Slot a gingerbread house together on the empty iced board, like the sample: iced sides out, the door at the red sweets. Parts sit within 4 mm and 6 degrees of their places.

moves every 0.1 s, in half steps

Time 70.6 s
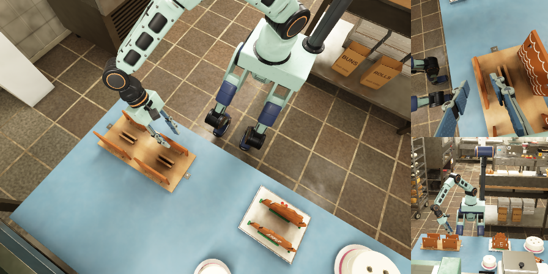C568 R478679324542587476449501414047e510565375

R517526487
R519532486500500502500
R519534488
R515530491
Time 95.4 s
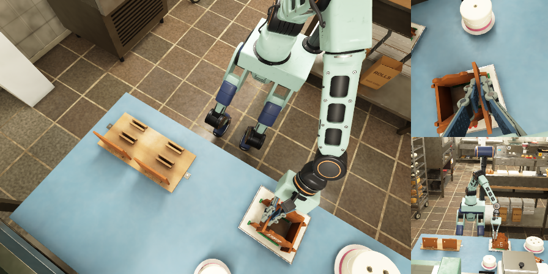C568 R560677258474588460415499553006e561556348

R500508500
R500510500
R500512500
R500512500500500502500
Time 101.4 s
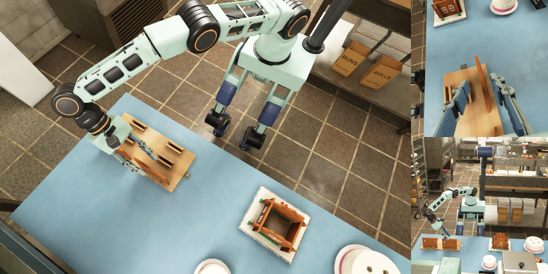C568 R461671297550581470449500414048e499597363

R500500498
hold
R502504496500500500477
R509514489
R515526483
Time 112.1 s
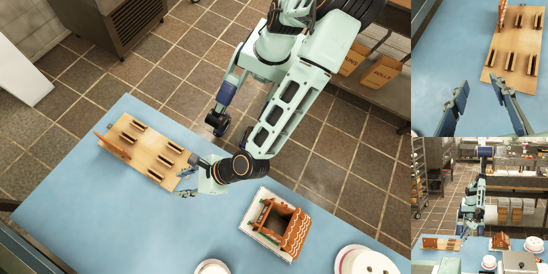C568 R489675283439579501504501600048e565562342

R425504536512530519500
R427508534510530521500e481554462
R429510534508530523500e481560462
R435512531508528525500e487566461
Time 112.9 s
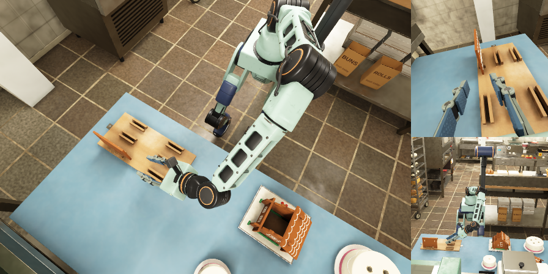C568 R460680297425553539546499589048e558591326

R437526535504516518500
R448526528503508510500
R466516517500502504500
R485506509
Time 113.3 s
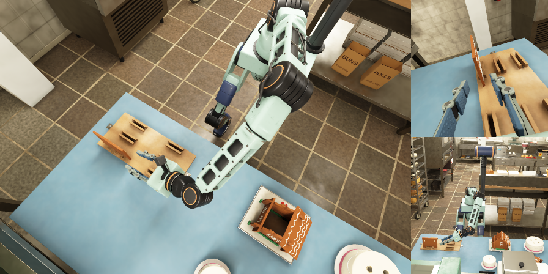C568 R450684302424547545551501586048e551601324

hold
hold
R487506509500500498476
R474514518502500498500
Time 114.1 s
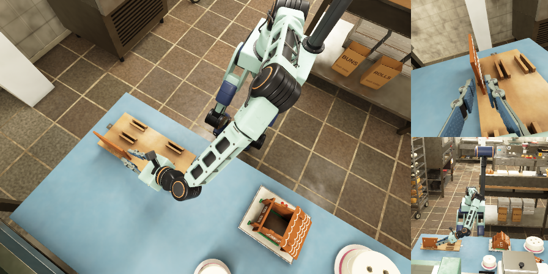C568 R442689307424547545551499586024e546604325

R487508507
hold
hold
R502500500500500500476
hold
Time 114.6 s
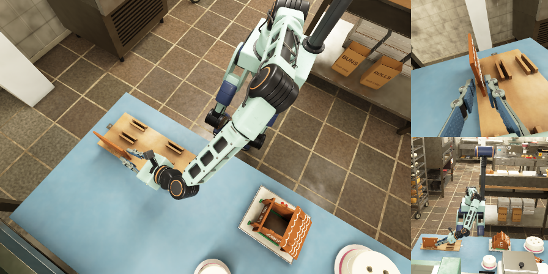C568 R441690308424547545551499586024e545605325

hold
hold
hold
hold
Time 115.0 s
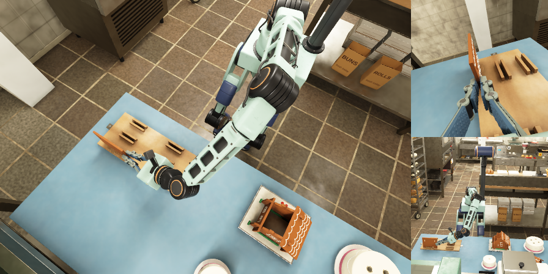C568 R441690308424547545551499586006e545605325

hold
hold
R500482500
R500466500e510476503
R500452500e510468505
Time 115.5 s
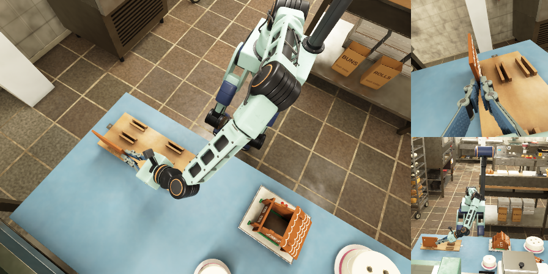C568 R441688308424547545551499586006e546602326

R500450500e507466507
R500450502e505468506
R500456500e505472506
R500472498e504484504
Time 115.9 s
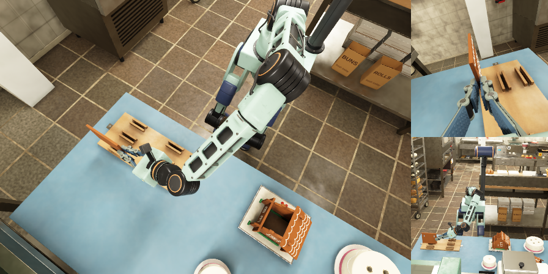C568 R441676308424547545551500586006e547595327

R500490500
hold
hold
R523498492506492502500
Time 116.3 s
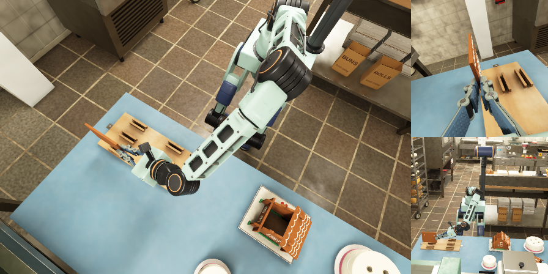C568 R441675308424547545551499586006e547594327

R548496482510484503500
R571492470516476505500
R583492467520472504500
R591492465520472506500
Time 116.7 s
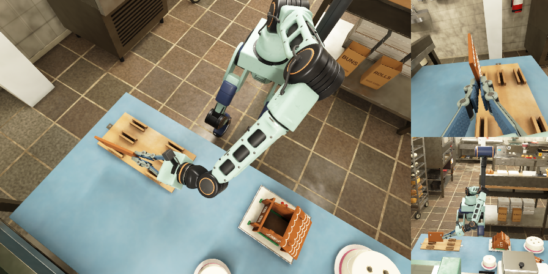C568 R457673302415540534533489594006e562590326

R593492466520472506500e592488500
R593492464520470506500e592490504
R598492462522470504500e588490509
R598492462522470506500
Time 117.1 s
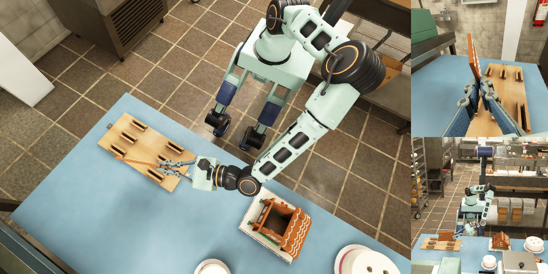C568 R478672294407532519511476596006e581587327

R597492464520470506500
R597492466520470506500
R599492470520472506500
R600494474520472506500
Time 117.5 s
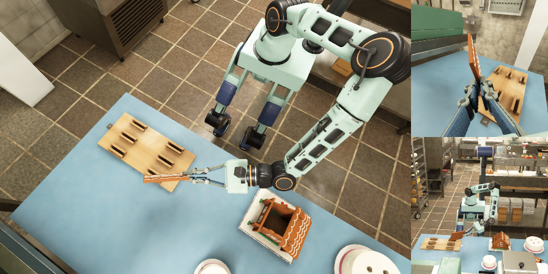C568 R499670287404527502491462592006e598585331

R602494478520470506500
R604492483520470506500
R603494487520470506500e563482541
R601496488520470504500e559482543
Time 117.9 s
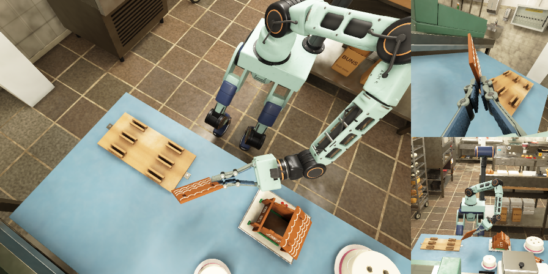C568 R519669284404525485474450583006e611581339

R601496490520470506500
R597498492520470506500
R591500494520470506500
R587500493520470506500
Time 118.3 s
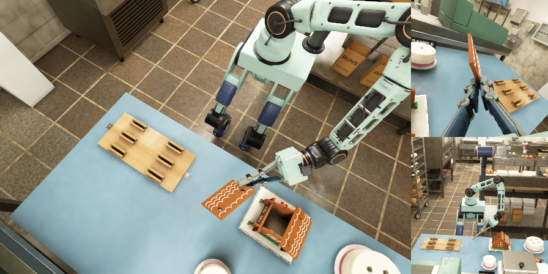C568 R543668282410525464457436564006e621577349

R585502493520470506500
R581506493520470506500
R575508494520472504500
R575516490518474503500
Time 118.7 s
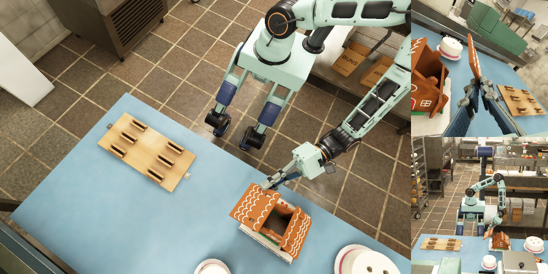C568 R560670280419529449447426542006e626573356

R571522488514476503500
R553528484508484503500e524520506
R531528487
R515518491
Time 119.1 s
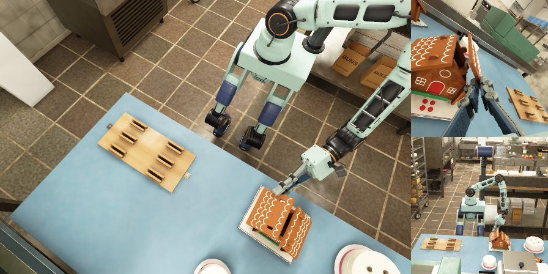C568 R570675277423530444445423534006e630576357

hold
hold
hold
hold
R500504496
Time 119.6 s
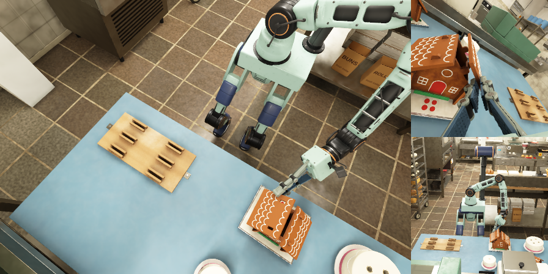C568 R571675277423530443445424533006e630577357

R501506494502502500500
R502508494
R504508496
R506508497
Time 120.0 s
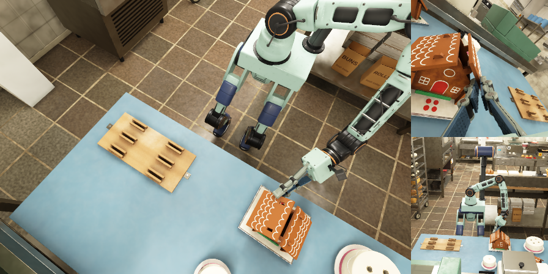C568 R571677276423531445445423533006e630578356

R506508497
R506510497
R506508495
R506508495
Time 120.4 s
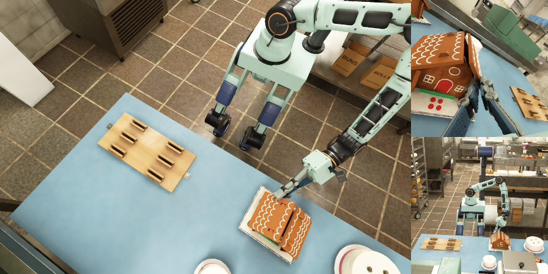C568 R572679275423531445445423533006e631580355

R506508497
R504506498
hold
hold
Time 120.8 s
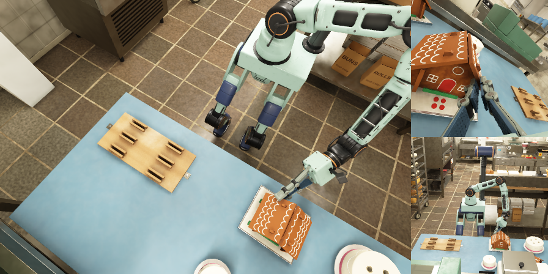C568 R573680275423531444445423533006e631581354

R502500500500500500516
hold
hold
hold
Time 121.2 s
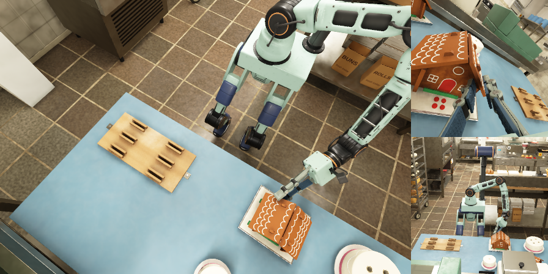C568 R574680275423531445445423533022e631581354

R504500502
R519494514
R538484527
R555474541
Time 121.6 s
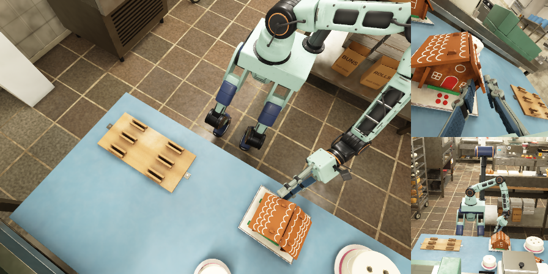C568 R578679278423531444445423533022e632579357

R563462543500500500540
R557444539500500500540
R545428532500502500540
R536422527500502500540e482446545
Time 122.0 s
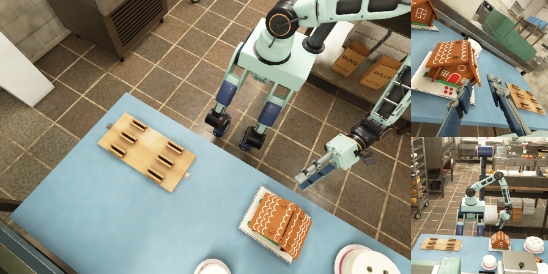C568 R589669285423531444445423533036e631569366

R528428520500502502540
R519446514
R511464509
R506482504
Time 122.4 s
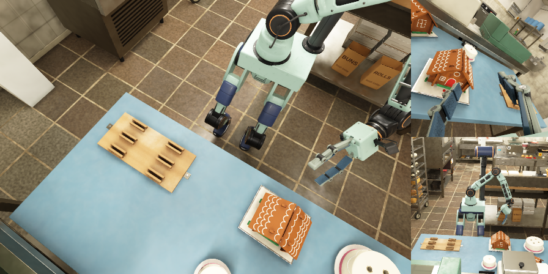C568 R594655290423531445445423533082e627560373

hold
hold
R500502500500500500500
R500500500
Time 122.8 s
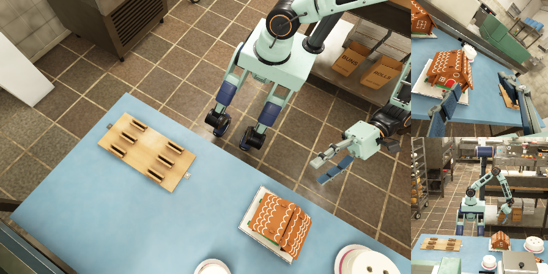C568 R595654290423531445446423533082e627560373

hold
hold
hold
hold
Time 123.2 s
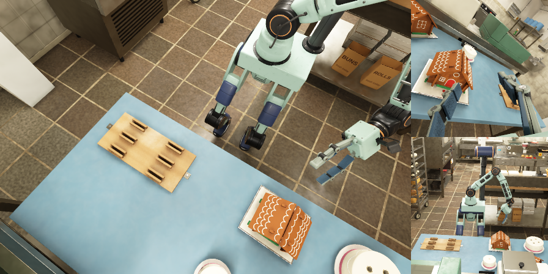C568 R595654290423531445445423533082e627560373

hold
hold
hold
hold
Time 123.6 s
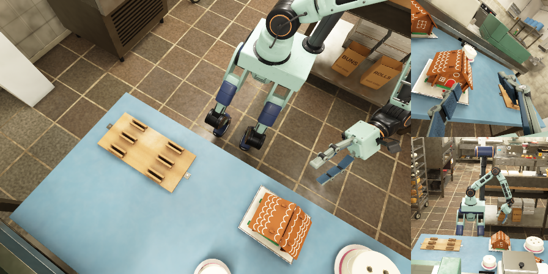C568 R595654290423531445445423533082e627560373

done
